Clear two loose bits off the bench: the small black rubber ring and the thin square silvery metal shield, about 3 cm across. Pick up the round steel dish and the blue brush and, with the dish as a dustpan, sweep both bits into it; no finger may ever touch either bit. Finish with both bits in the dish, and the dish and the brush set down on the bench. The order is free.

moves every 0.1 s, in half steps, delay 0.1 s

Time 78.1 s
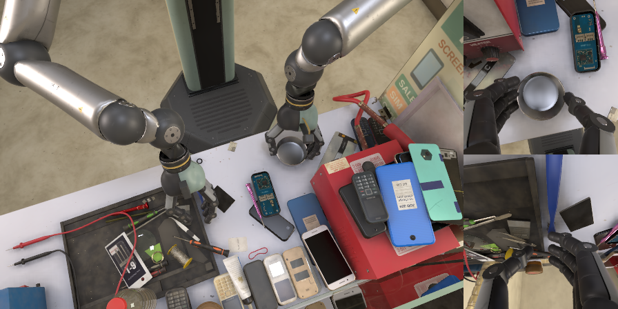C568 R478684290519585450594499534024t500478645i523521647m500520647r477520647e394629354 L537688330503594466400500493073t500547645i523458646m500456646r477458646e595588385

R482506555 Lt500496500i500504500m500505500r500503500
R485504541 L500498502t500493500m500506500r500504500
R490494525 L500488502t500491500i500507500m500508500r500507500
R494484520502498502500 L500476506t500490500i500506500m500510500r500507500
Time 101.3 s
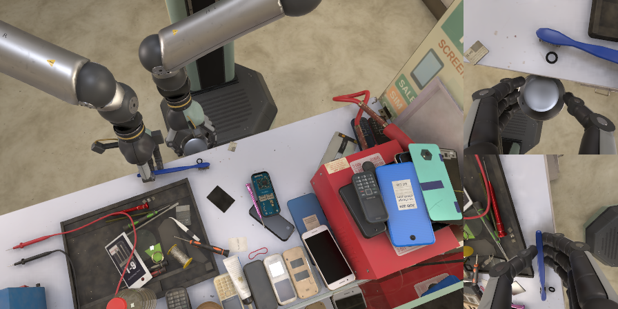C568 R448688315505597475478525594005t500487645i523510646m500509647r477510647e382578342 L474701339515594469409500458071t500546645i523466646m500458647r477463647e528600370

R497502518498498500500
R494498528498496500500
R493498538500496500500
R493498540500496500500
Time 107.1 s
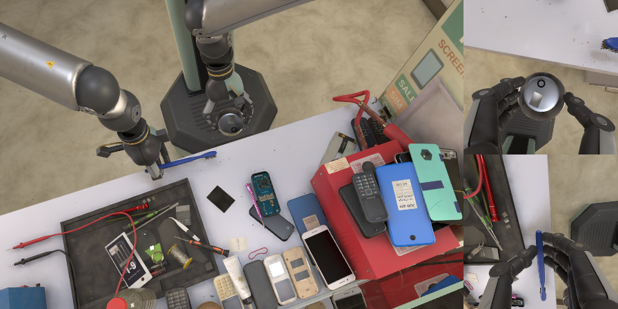C568 R453684317508599492470510595005t500487645i523510646m500509647r477510647e384578340 L499691355515594469409500458071t500547645i523466646m500458646r477464646e548584366

R500514502 L535454495500502500500e544464506
R500516502 L540474479502504500500e559492509
R502516504 L547490464500506500500e561496511
R502512502 L550498456500508500500e557490513
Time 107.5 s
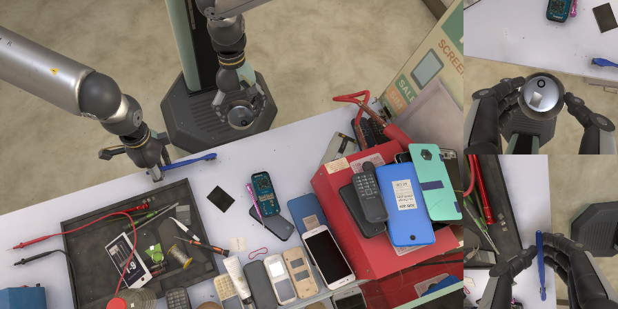C568 R453688317508599492470510595005t500487645i523510646m500509647r477510647e385580340 L506682353514594469409500459071t500547645i523466646m500458646r477464646e556575367

R500510502 L550500456500508500500
L550498456500506500500
Ri500498500 L550500456500506500500
L543502459498506500500
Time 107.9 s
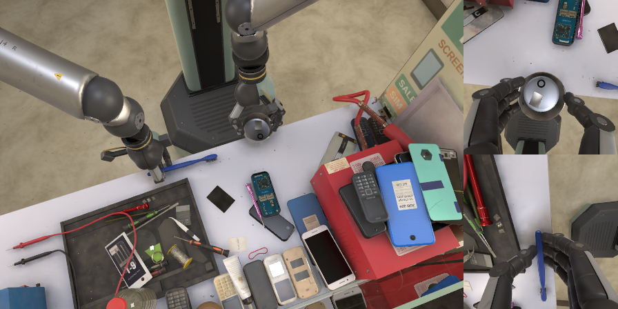C568 R453690317508599491470510595005t500486645i523509646m500509647r477510647e385580339 L517682343512594469407500464071t500547645i523466646m500458646r477464646e568573370

R500502502 L537506467498506500500
L522510482
L509516493
L502518498
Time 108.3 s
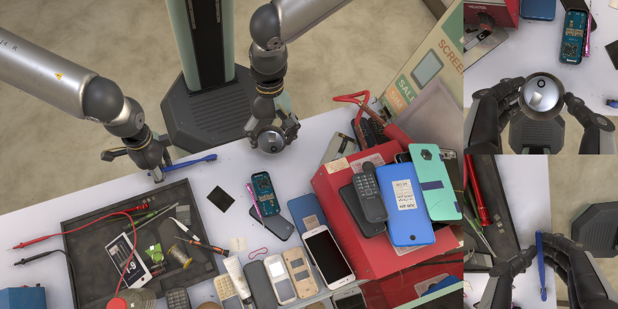C568 R453690317508599491470510595005t500486645i523509646m500509647r477510647e385580339 L524684336511594468405500468071t500547645i523466646m500458646r477464646e575573372

L500514498
L500508500
hold
hold
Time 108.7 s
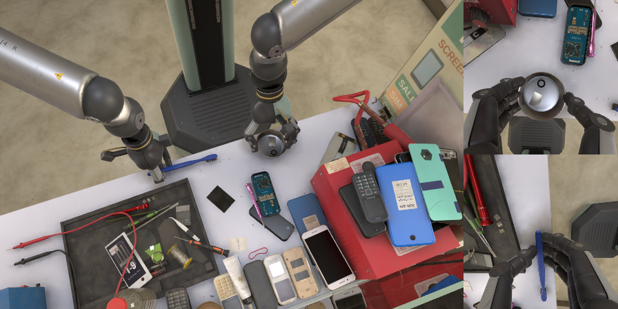C568 R453690317508599491470510595005t500486645i523509646m500509647r477510647e385580339 L524687335511594467405500468071t500547645i523466646m500458646r477464646e574575372

Rt500507497i500499500m500492497r500497499 Lt500492500m500508499r500503500
Rt500502499m500497499r500499500 Lt500497500i500501500m500503500r500501500
Rt500499500i500501500m500501500r500501500 Lt500501500i500499500m500499500r500499500
hold
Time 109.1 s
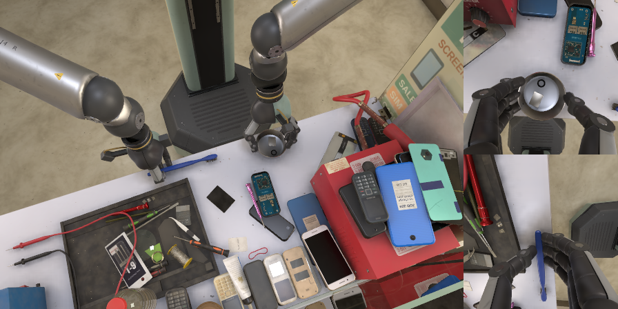C568 R453690317508599491470510595007t500485645i523509646m500509647r477511647e385580339 L524687335511594467405500468073t500548645i523466646m500458646r477463646e574575372

Ri500502500m500501500r500501500 Lt500501500i500498500m500499500r500499500
Rt500500499m500502500r500502500 Lt500501500m500499500r500499500
Rt500497500i500505501m500504500r500504500 Lt500503500i500496500m500497500r500496500
Rt500493499i500510501m500510500r500507500 Lt500507500i500490500m500494500r500491500
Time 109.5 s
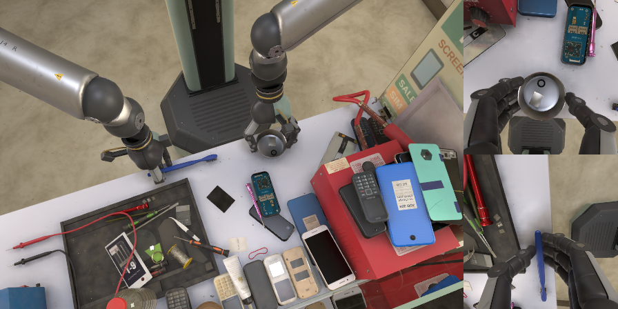C568 R453690317508599491470510595009t500484645i523510645m500510646r477512647e385580339 L524687335511594467405500468075t500549645i523464646m500456646r477462646e574575372

Rt500490499i500514501m500514500r500509499 Lt500509500i500482500m500491500r500486500
Rt500494500i500516502m500514501r500508500 Lt500511500i500482500m500489500r500485500
Rt500498500i500514502m500512501r500505500 Li500487500r500488500
Ri500512502m500509501 Lt500504500
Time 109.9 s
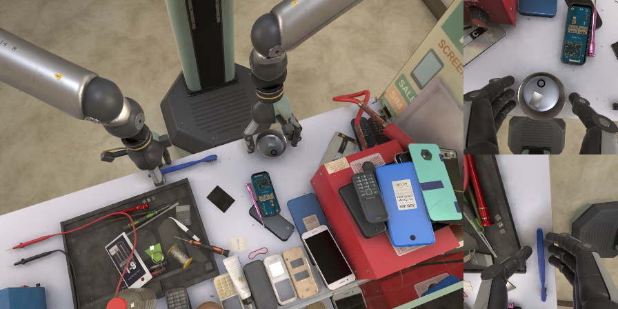C568 R453690316508599491470511595027t500476645i523518645m500521646r477521646e385580339 L524687335511594467405500468095t500558645i523447647m500446647r477448647e574575372

Ri500511502 Lt500501500
Ri500509503r500499500 Lt500498500
Rm500503501
Rm500499501
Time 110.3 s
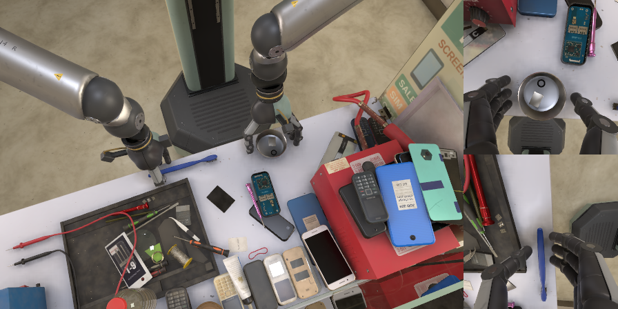C568 R453689316508599491470510595033t500477645i523522645m500527646r477521646e385580339 L524687335511594467405500468098t500559645i523443647m500444646r477443647e574575372

Rm500495500
Ri500508503m500494500
Ri500508504
Rm500496500
Rm500496499
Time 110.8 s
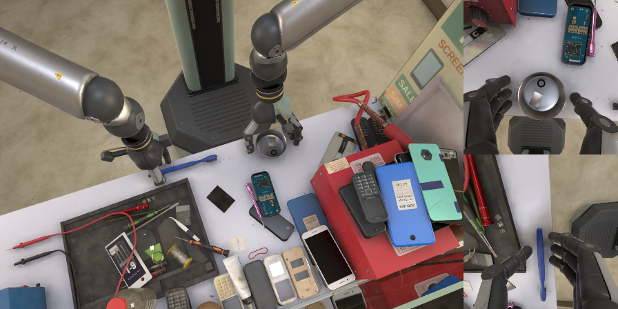C568 R453689317507599491470510595030t500477645i523521646m500524647r477521646e385580339 L524687335511594467405500468097t500559645i523443647m500444646r477443647e574575372

Rm500495499
R500504504
R500496504m500495499 L500488502
R500486504m500494499 L500478504
R500474504m500498499 L499468508
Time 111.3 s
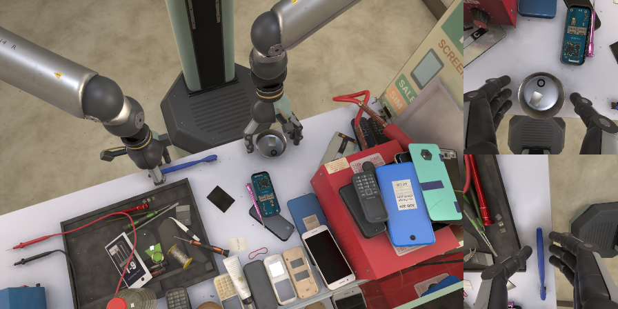C568 R453689317507599492470510595026t500477645i523525648m500520647r477521646e385580339 L524686335511594467405500468097t500559645i523443647m500444646r477443647e574575372

R500462504498502498500i500497499m500501500 L501460510
R493454511492506495500i500493498 L503456514
R485448517486510495500i500493498m500502501 L502452520498500500500
R476440522481516492500 L503444532496500498500
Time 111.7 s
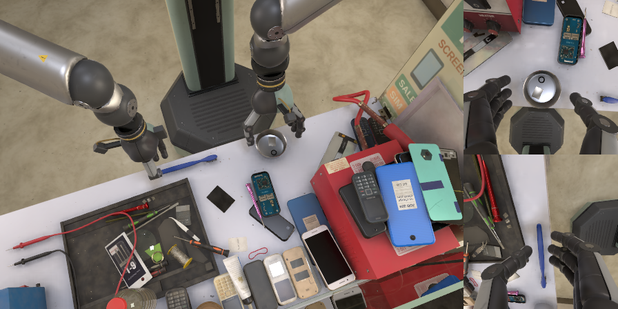C568 R451681318509599488473514595025t500477645i523524648m500520646r477521646e381577342 L524678337511594467405500468097t500559645i523443647m500444646r477443647e576570373

R474436528479518490500i500498499m500501500e442484548 L507438543494500498500
R474438528479518488500e444486550 L508438547494500498500
R476444526481516490500 L509444543494500498500e493442511
R482458521485512493500 L507458533496500498500e483442509
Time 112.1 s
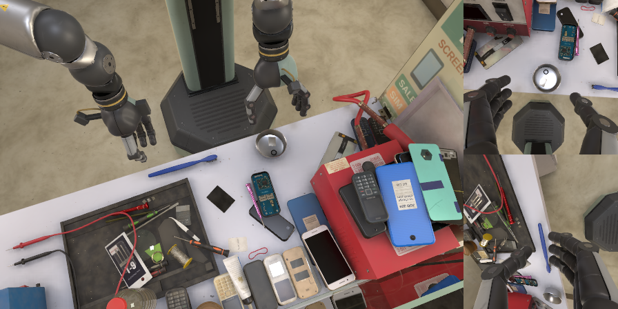C568 R446668323514595471487531594026t500477645i523521647m500521647r477521646e369574352 L525665346512592463405500468097t500559645i523443647m500444646r477443647e578561376

R489472511490508495500 L504474520e485456507
R496488506 L503490510500500500500e494484504
Le498494502
hold
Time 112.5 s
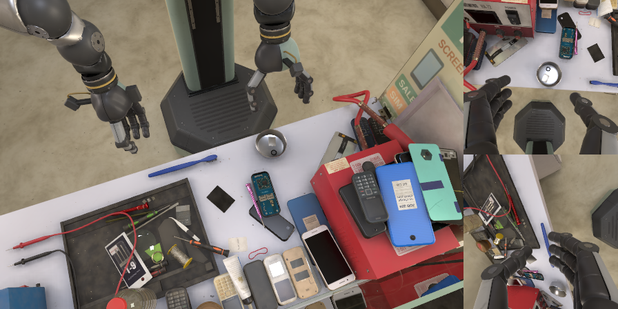C568 R443663325515592465493536593027t500477645i523521647m500521646r477521646e363574359 L526660349513591462405500468097t500559645i523443647m500444646r477443647e576551377

hold
hold
hold
hold
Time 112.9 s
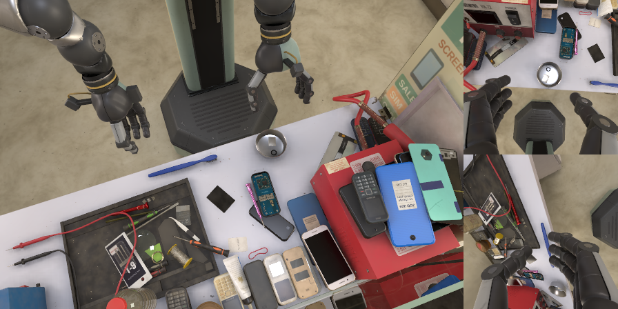C568 R444663325515593465493536593027t500477645i523521647m500521646r477521646e363574358 L526660349513591462405500468097t500559645i523443647m500444646r477443647e575551377

hold
hold
hold
hold
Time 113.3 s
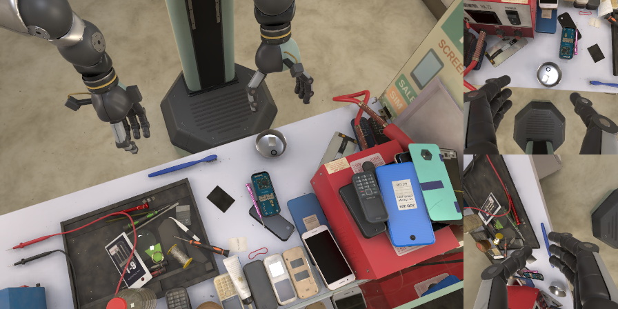C568 R444663325515593465493536593027t500477645i523521647m500521646r477521646e363574358 L526660349513591462405500468097t500559645i523443647m500444646r477443647e575551377

hold
hold
hold
hold
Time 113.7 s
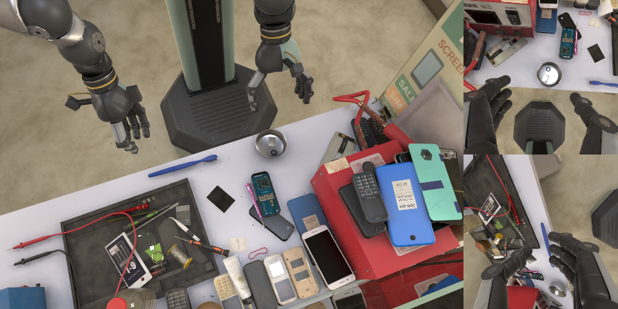C568 R444663325515593465493536593027t500477645i523521647m500521646r477521646e363574358 L526660349513591462405500468097t500559645i523443647m500444646r477443647e575551377

done
